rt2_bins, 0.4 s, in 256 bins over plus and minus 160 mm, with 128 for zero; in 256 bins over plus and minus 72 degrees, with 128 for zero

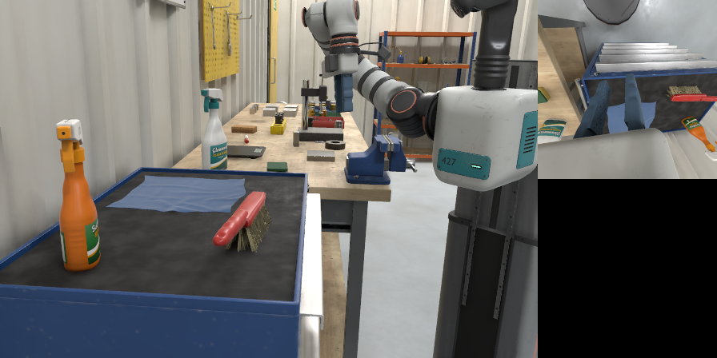R 227 -237 1162, 4 16 -99, 44 88 17, 30. Camera 1052 485 1286, -62 -74 -26, -77 64 1

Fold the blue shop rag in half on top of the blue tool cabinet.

0 182 115 128 142 135 74 176
